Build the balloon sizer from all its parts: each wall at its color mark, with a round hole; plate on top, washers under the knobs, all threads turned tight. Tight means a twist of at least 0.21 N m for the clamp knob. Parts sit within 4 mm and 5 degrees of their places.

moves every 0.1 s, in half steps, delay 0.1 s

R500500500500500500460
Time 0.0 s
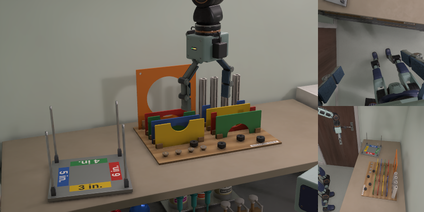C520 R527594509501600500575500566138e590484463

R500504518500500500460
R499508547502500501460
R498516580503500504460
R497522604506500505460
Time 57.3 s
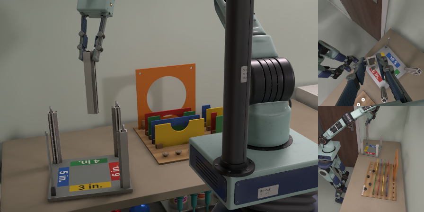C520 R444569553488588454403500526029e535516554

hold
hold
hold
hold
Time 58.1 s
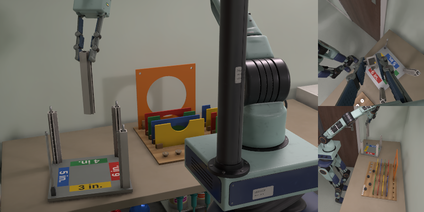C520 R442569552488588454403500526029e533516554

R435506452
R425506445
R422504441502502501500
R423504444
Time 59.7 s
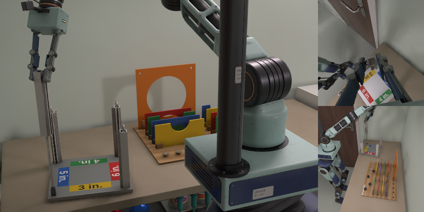C520 R414579531489589455403500525029e509523547

R499590502502470501500e470554514
R500594500502466501500e462558508
R497596501500466500500
R497592501500468500500
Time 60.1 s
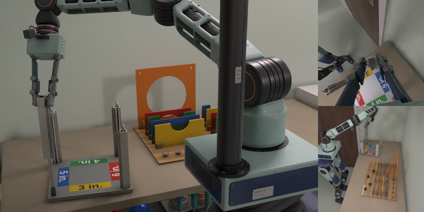C520 R414599531498589454400500504029e502535550

R497584501502472501500
R500562500502482501500
R500538500
R502516501
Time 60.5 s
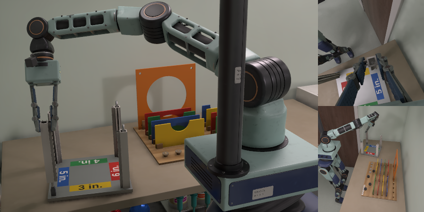C520 R413617531508589454401500484029e495546549

hold
R499500502
hold
hold
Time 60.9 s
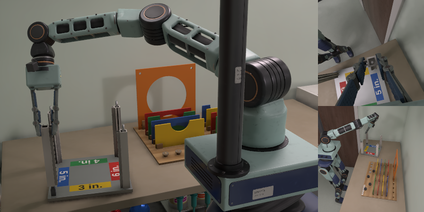C520 R413619531507589455401500484029e495547550

R502504501501500498500
R502508501
R502510501
R502510501
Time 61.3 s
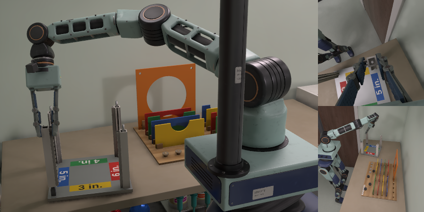C520 R414620531508589455401501484029e495547549

R499510502
R500510500
R500510500
R500510500
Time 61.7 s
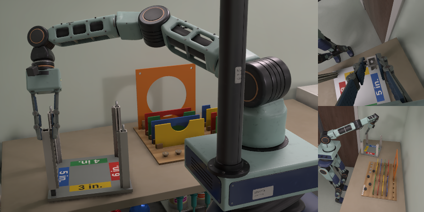C520 R414622531508589455401501483029e495548550

R500510500
R500510500
R500510500
R500510500
